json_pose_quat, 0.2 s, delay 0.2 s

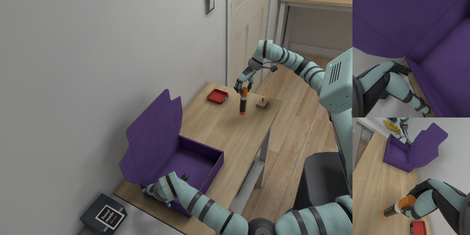R 473 -338 934, 0 0 -100, 86 51 0, 22, tips 13 21 104, 18 57 106, 3 55 105. L 772 183 821, 0 0 -100, -94 34 0, 81, tips 13 10 103, 18 -89 104, 4 -90 105. Base. Camera 495 679 1723, 22 -70 -67, -97 -19 -12
{"right": {"position": [0.473, -0.338, 0.934], "rotation": [0.001, -0.495, -0.869, 0.001], "gripper": 0.022, "thumb": [0.013, 0.021, 0.104], "index": [0.018, 0.057, 0.106], "middle": [0.003, 0.055, 0.105]}, "left": {"position": [0.772, 0.183, 0.821], "rotation": [0.002, 0.573, -0.819, 0.000], "gripper": 0.081, "thumb": [0.013, 0.010, 0.103], "index": [0.018, -0.089, 0.104], "middle": [0.004, -0.090, 0.105]}, "base": [0.000, 0.000, 0.000]}

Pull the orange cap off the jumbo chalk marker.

{"right": {"position": [0.473, -0.338, 0.935], "gripper": 0.008, "thumb": [0.015, 0.039, 0.099], "index": [0.017, 0.044, 0.102], "middle": [0.003, 0.051, 0.103]}, "left": {"position": [0.766, 0.167, 0.821], "middle": [0.003, -0.090, 0.105]}}
